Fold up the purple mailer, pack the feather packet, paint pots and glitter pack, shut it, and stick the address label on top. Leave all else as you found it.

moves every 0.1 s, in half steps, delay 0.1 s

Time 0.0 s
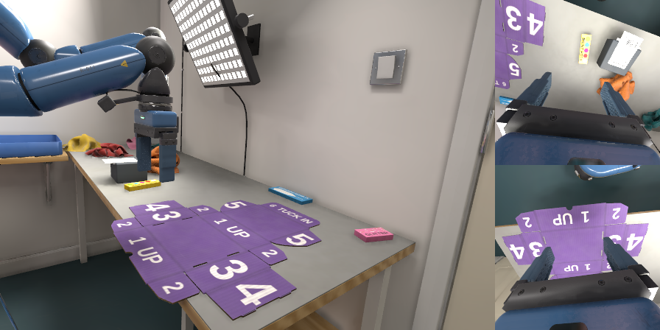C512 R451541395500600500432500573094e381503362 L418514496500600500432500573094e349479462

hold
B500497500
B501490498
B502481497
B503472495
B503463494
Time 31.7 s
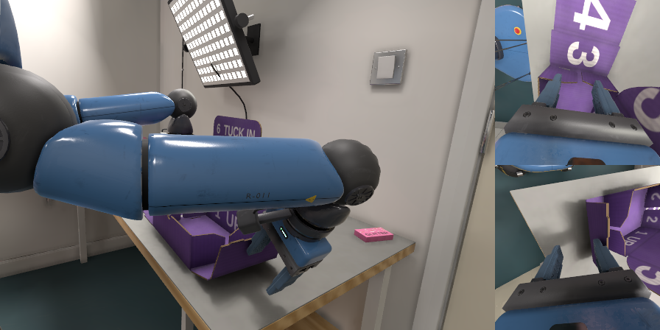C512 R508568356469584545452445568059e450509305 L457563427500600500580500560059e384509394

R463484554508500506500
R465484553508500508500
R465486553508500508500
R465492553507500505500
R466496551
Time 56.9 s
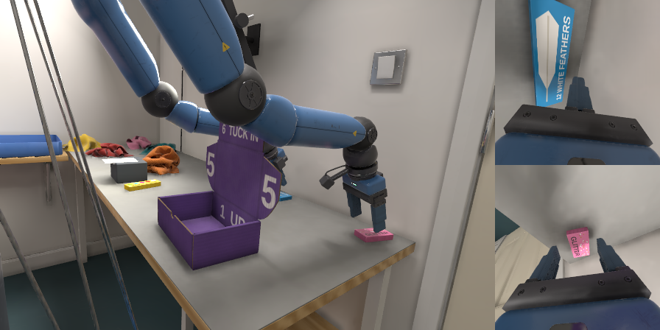C512 R576568417530594517466494594071e492498365 L534570503546582534566443548000e436502450

R510524508500502500500 L473508497
R510532508 L467516495
R511532509 L472520495500502500500
R510528506 L484522498
R507520503 L494520500
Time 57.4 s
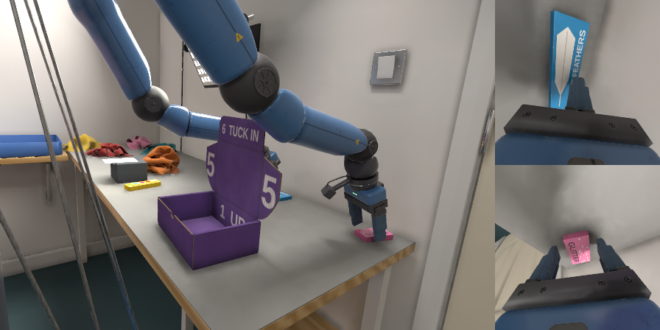C512 R579575419530594517467494594071e497493369 L527574502546582534567443548000e431505448

R502510501 L499512502
R500502500
L498508499500500500500
R501502503500500500471
hold
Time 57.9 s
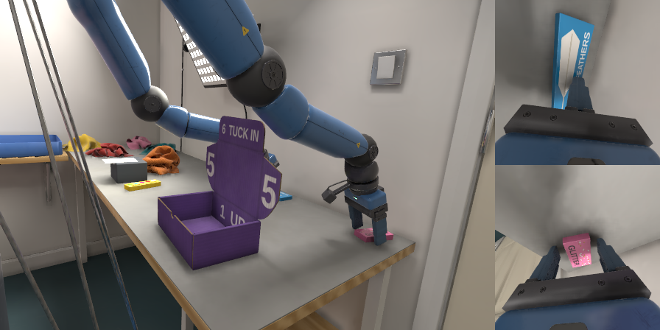C512 R579577419530594517467494594071e500490370 L527575502547581534566442548000e430505448

hold
hold
hold
hold
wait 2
R497472492 L493506497
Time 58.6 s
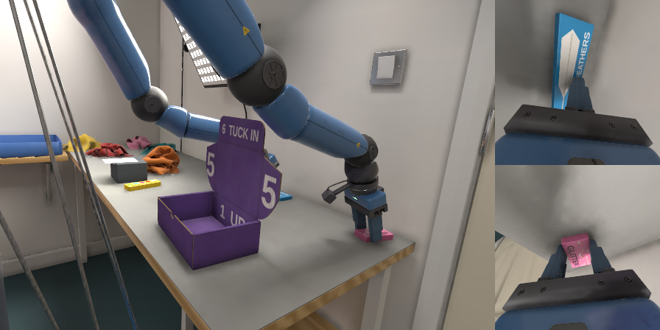C512 R579577419530594517467494594044e500490370 L527575502547581534566442548000e430505448

R492442482 L484506496499502502500
R481436468 L463506491
R473444456 L440506484
R466458447 L428506481497500501500
R462470441 L425506482496500505500
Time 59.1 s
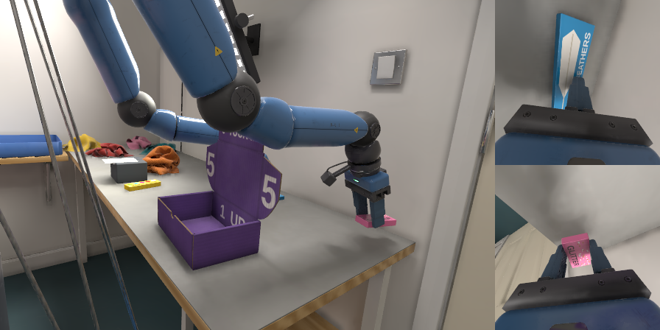C512 R575564411531594517467493594044e489500362 L518575499548581533566442547000e422509445

R461480438 L424506484493500512500
R461484436 L424508484488500519500
R460486436 L424508484484500522500
R460486436 L422508485484500524500
R460484436 L420508484484500524500
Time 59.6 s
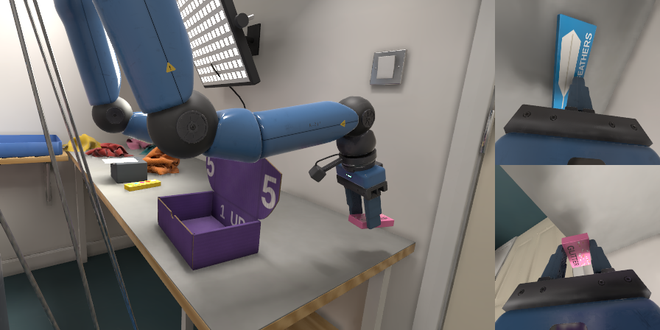C512 R563558394531594517467493594044e475509351 L497575495536590525573456552000e409513440

R461484438 L422508485484500524500
R467488449 L434508488485500520500
R477490462 L450506490489500515500
R487494479 L472496495494500508500
R496500494 L490482498496500505540
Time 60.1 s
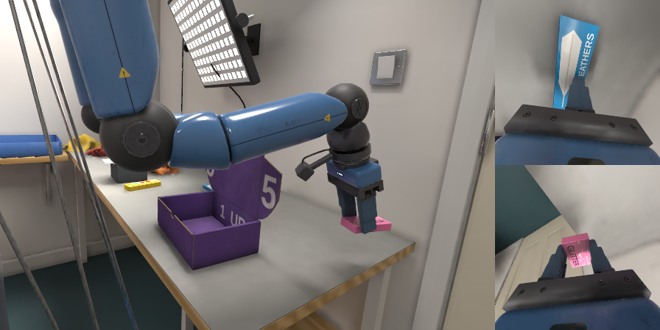C512 R554554380531594517467493594044e462514343 L480575492521597514579475556000e403514437

L494480500495500507540
L491488501493500512540
L489492500490500513540
L490492498489500515540
L488494497489500515540
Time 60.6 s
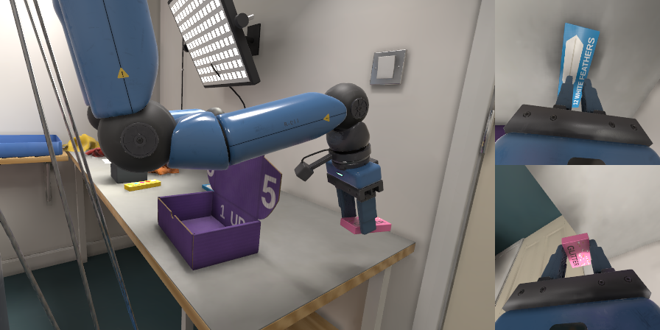C512 R554555380530594517467494594044e462514343 L478572492510599507581487557035e407514441

L489492500489500515540
L489494500490500513532
L494494500494500508500
L496496498496500505500
hold
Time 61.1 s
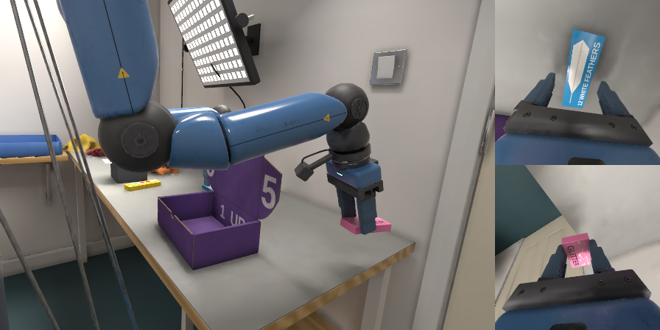C512 R554555380530594517467494594044e462514343 L476571492501600500582499558081e411512444

hold
hold
L504514502502502501500
L505528504
L504532502500502500500
L502532501
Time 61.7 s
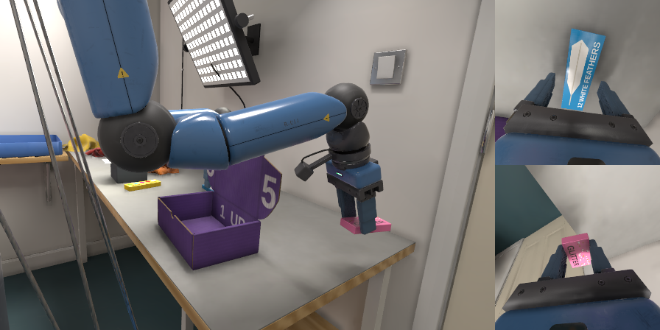C512 R554555380530594517467494594044e462514343 L476574492500600500582500557081e412512445

L500526500
L498516499
L500508500
hold
hold
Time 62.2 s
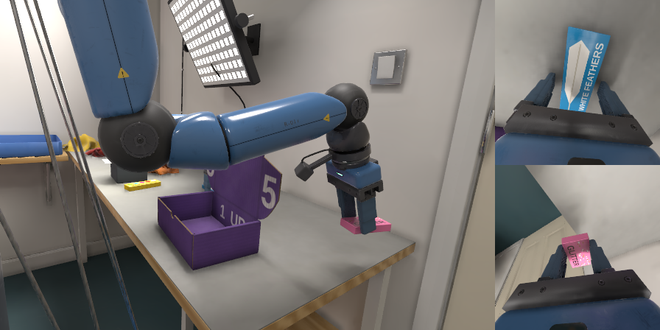C512 R554555380530594517467494594044e462514343 L477579492500600500583500556081e413512445

L500500500500500500472
hold
hold
hold
hold
hold
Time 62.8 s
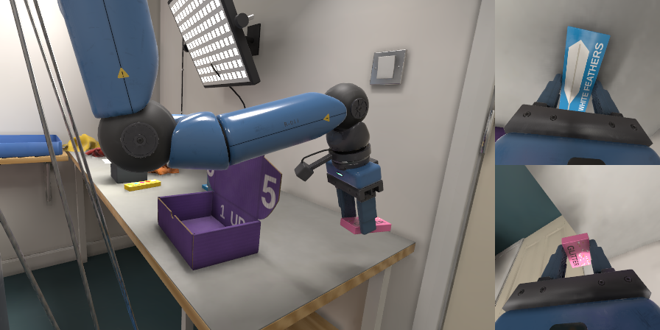C512 R554555380530594517467494594044e462514343 L477580492500600500583500556055e413512445

L498500499500500500497
hold
hold
hold
L498464499
L496428498
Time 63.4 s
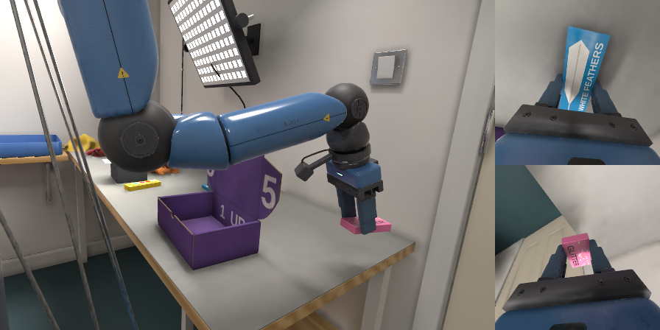C512 R554555380530594517467494594044e462514343 L476580492500600500583500556054e412512445

L488416493
L478422484
L476438484
L481458488
L490478494
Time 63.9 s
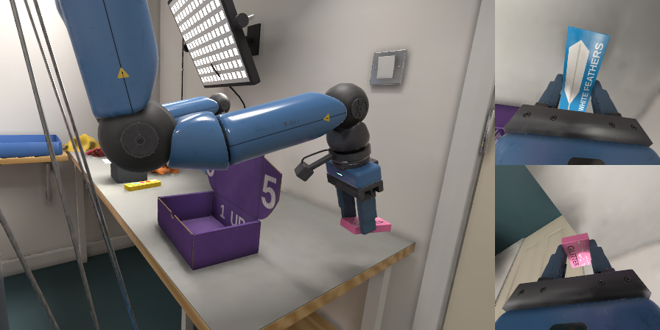C512 R554555380530594517467494594044e462514343 L473560489500600500583500556054e409513442

hold
L500500500
hold
B499500500
B493498501
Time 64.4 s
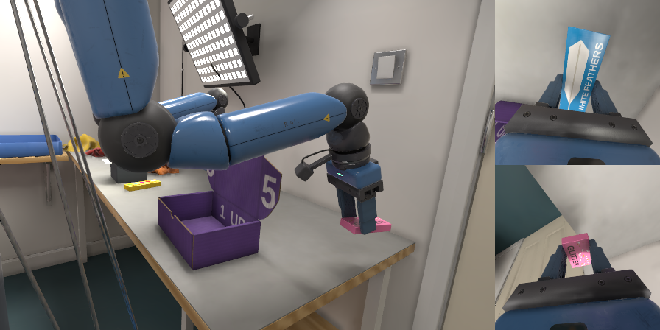C512 R554555380530594517467494594044e462514343 L471557489500600500583500556054e408513442

B480495503
B466491506
L492492492503500499500 B455488508
B447486509
B444485509
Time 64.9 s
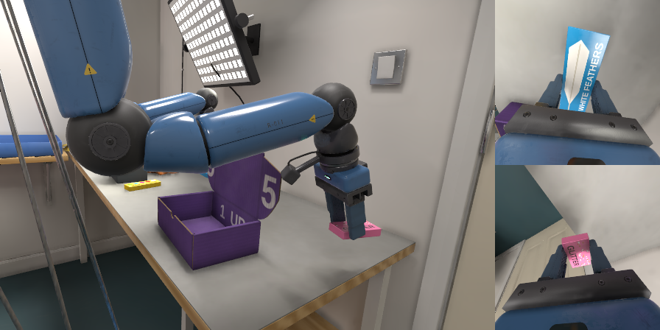C512 R543555371530594517465494594044e449514330 L457558479500600500582500558054e392513427

B445485509
L503502503 B450486508
B458488507
B468491506
B481495504
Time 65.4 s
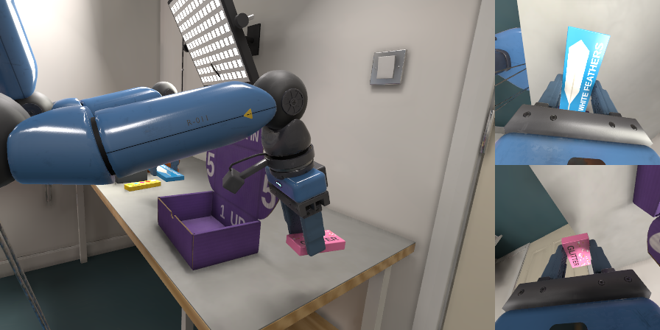C512 R522554354530594519462493592044e431514312 L433557459500600501580499560054e372513408

hold
hold
hold
hold
hold
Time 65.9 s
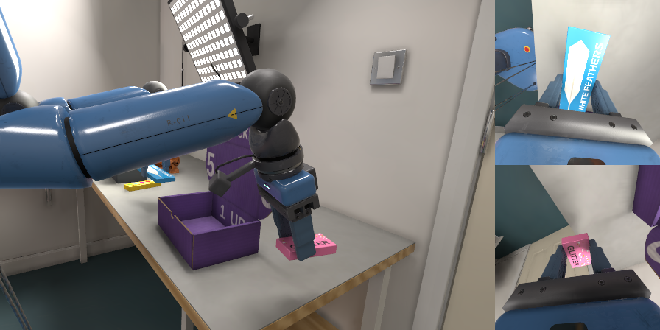C512 R520555354529594519462494592044e430514311 L431558458500600501579500561054e370513407

hold
hold
hold
hold
hold
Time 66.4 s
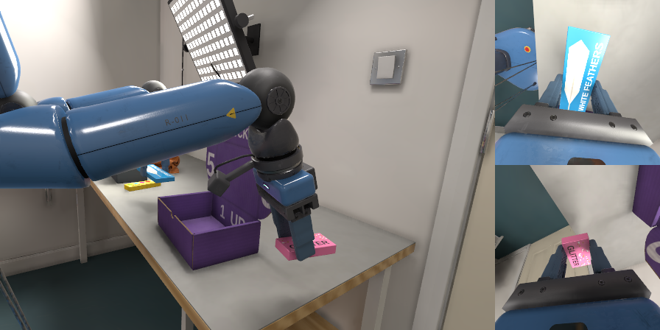C512 R520555353530594519462494592044e430514311 L431557457500600501579500561054e370513407

L525494471
L549486440
L559488425500504500500
L562496424500506500500
L563500427498506499500
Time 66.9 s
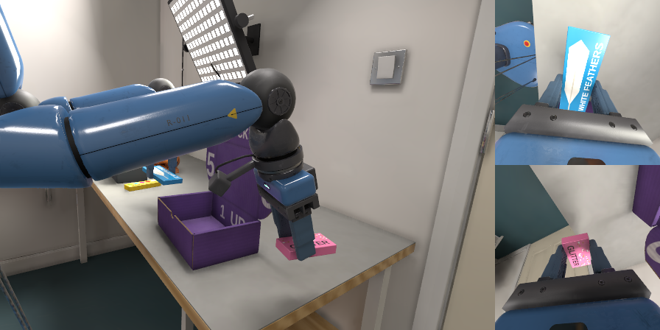C512 R520555353530594519462494592044e430514311 L441556445500600501580500559054e374513405

L563502427498504499500
L561500426498506499500
L561498426498506499500
L561498426498504499500
L562500424500504500500
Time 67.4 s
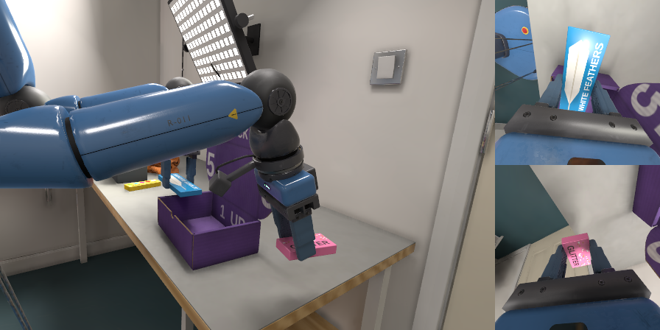C512 R520555353529594519462494592044e430514311 L457556426500600500583500556054e382511403

L564500425
L560500429
L545504445
L530508465
L513506484
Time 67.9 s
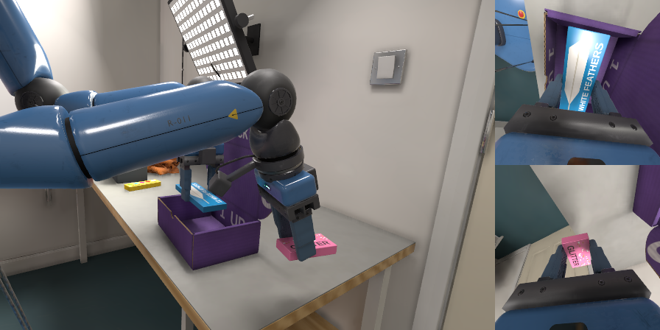C512 R520555353529594519462494592044e430514311 L474557406499600501584500554054e395506398

L504502495
hold
L499500502498500499500
hold
hold
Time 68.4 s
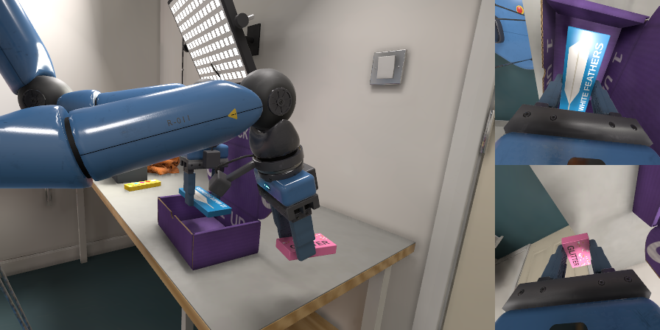C512 R520555353529594519462494592044e430514311 L475557405500600500584500554054e395506398

L498498499
hold
L498516499
L499548497
L499570497
L500574500501502498500
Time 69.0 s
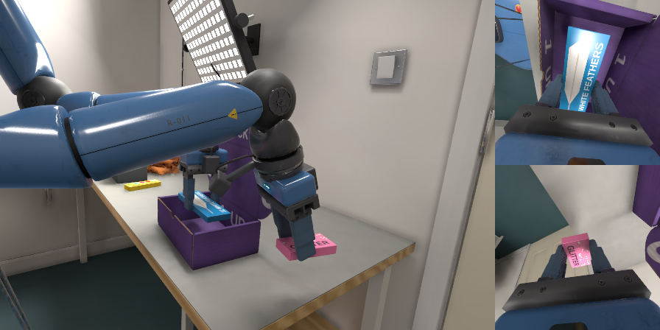C512 R520555353529594519462494592044e430514311 L475562404500600500584501554054e395506398

L500564500
L500550500
L500530500500500500515
L500512500
hold
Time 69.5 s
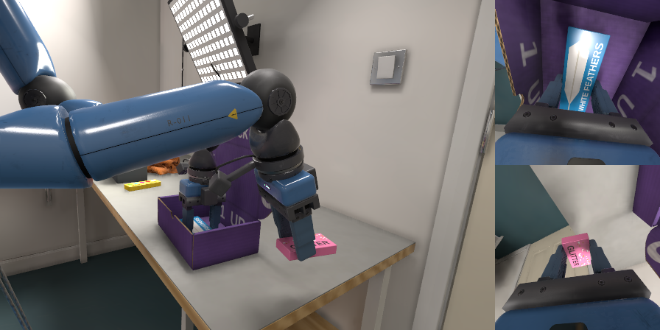C512 R520555353529594519462494592044e430514311 L475578404500600500585500553054e396506398

hold
hold
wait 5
L498498499
hold
hold
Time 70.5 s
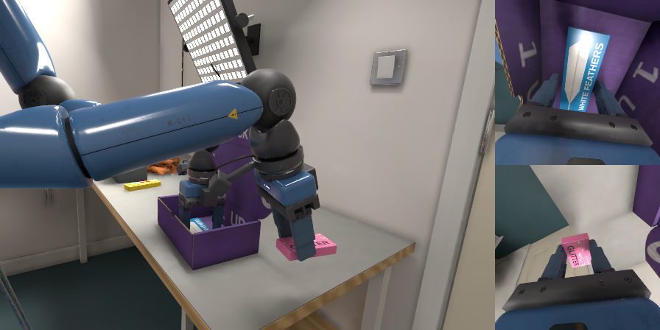C512 R520555353529594519462494592044e430514311 L474578404500600500585500553069e396506398

hold
L500456500
L499412502500498500497
L491400511500490500500
L478410526502478501500
L461442551500464500500
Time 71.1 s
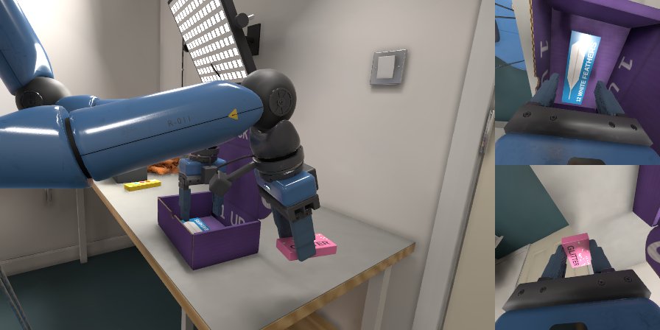C512 R520555353529594519462493592044e430514311 L474563405500600500583500556069e394507398

L446476573500452500500
L438492582499446502500
L437498584499448502500
L437500584500448500500
L438500582502448501500
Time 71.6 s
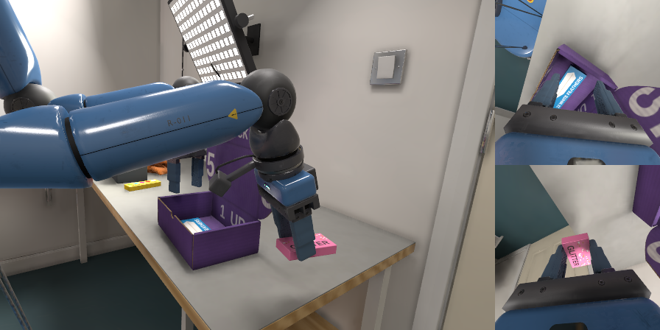C512 R520555353529594519462494592044e430514311 L458556427501600500547500588066e381511403

L438498581502448501500
L438500582500448500500
L438500582500448500500
L438500582501448503500
L440498583501448503500
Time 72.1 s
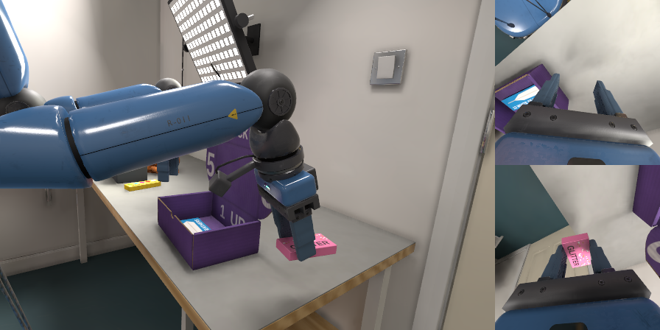C512 R520555353529594519462493592044e430514311 L441556450501600500498500600066e374512407

L440498583502448501500
L438500582502448501500
L438500582500448500500
L440500583500450500500
L440500583502452501500
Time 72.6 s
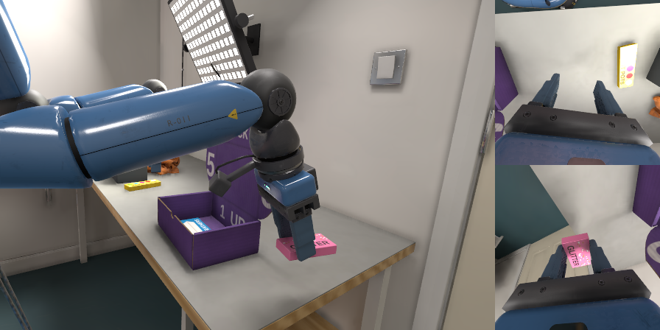C512 R520555353529594519462493592044e430514311 L424556473501600500450501587066e372512414

L440500583502456501500
L442506578500466500500
L452532564500480500500
L466560546
L482564523
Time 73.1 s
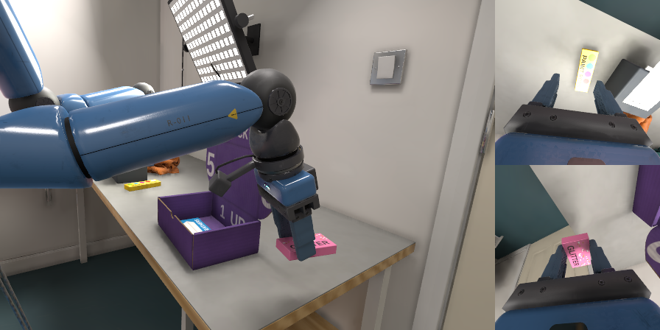C512 R520555353529594519462494592044e430514311 L410559492501600499426501567066e371509423

L496552505
L501530498
hold
hold
hold
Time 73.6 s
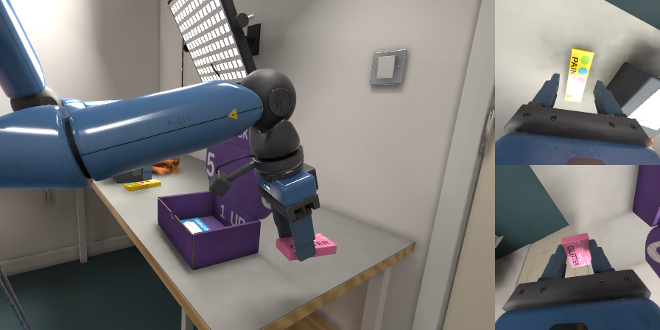C512 R520555353529594519462494592044e430514311 L407570495500600500426500567066e371509424

L504514502
L505528504502500501500
L503532503
L502530501
L500524500
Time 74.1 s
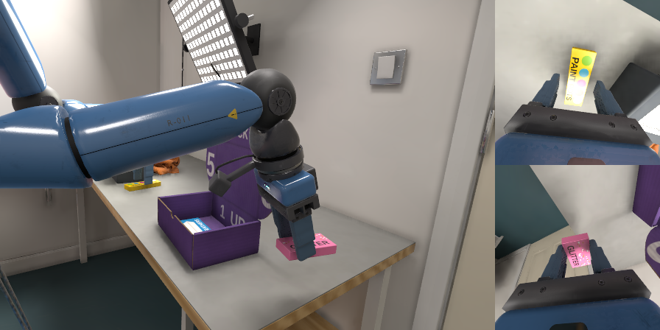C512 R520555353529594519462494592044e430514311 L408576496500600501426500567066e371509425

L500518500
L498510499
hold
hold
L500498500500500500472
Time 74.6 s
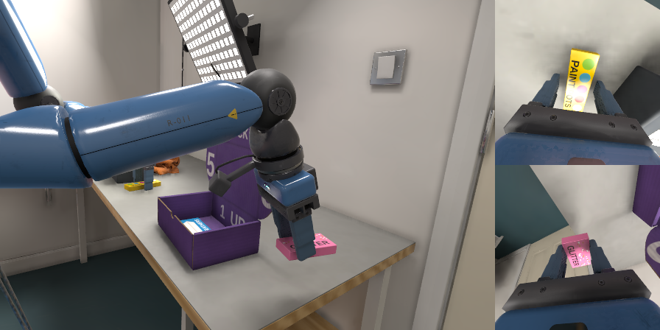C512 R520555353529594519462494592044e430514311 L408579496500600501426500567066e372509425

hold
L500500500
hold
hold
hold
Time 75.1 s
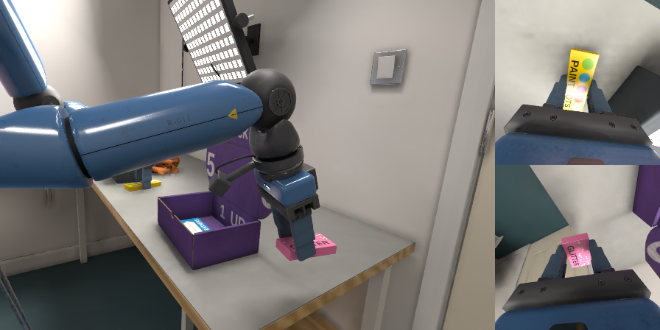C512 R520555353529594519462494592044e430514311 L408579496500600501426500567040e372509425

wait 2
L500456500
L501412498500502500500
L506400492500506500500
L512408481499514502500
L528436464499532502500
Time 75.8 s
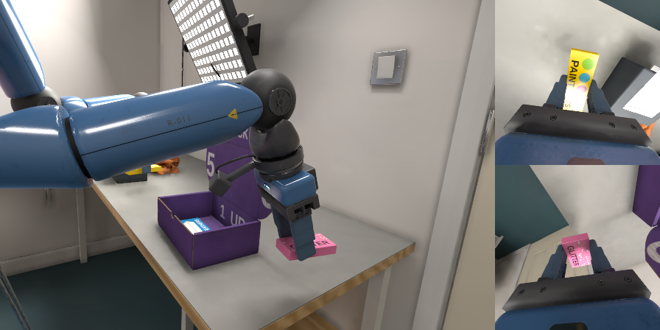C512 R520555353529594519462494592044e430514311 L409560494500600501430499571040e371509423

L541468448500550500500
L546488437498558499500
L547496435497558501500
L547500435500558500500
L547500435500558500500
